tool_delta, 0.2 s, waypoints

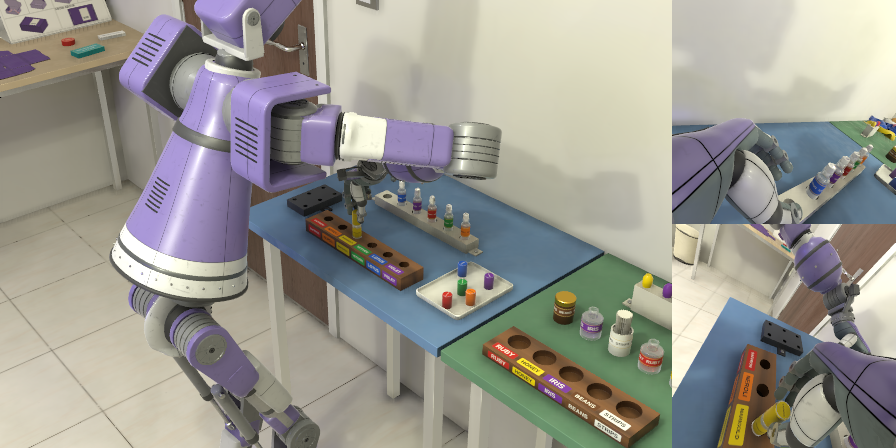R 15 958 1665, 0 100 0, -32 0 95, 26, tips 15 27 124, 24 68 125, 6 67 125, -10 40 65. L 84 982 1885, 24 53 -81, -96 0 -28, 34, tips 15 -22 124, 24 -71 125, 6 -72 125, -10 -40 66. Base. Camera 1868, -2 51 86, 100 3 0

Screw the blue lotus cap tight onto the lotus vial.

R499499484500500497499t500500500i500500500m500500500r500500500 L500500500500500500501t500500500i500499500m500500500r500500500 B500500500
